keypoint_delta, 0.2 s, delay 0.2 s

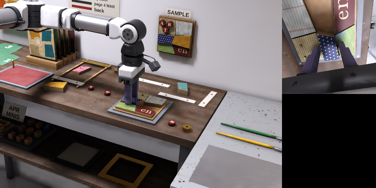R -5 558 1095, 1 100 -1, -36 0 -93, 42. Camera 592, 2 44 90, 100 -5 0

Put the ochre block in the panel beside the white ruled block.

R499495500503499505499499496
